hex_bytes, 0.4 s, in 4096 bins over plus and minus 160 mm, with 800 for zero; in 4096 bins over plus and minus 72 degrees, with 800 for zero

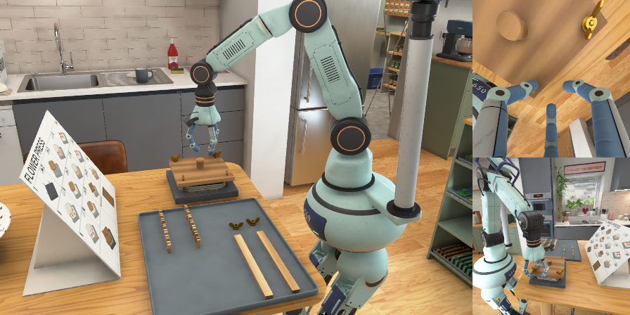R -87 505 1214, 1 100 0, -48 1 88, 46, tips 0 -33 147, 26 15 147, -26 15 147. Base. Camera 1545, 1 40 91, 100 -2 0

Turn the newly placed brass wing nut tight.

65C85E80F800800800B338008247F9800800800800800800800800800
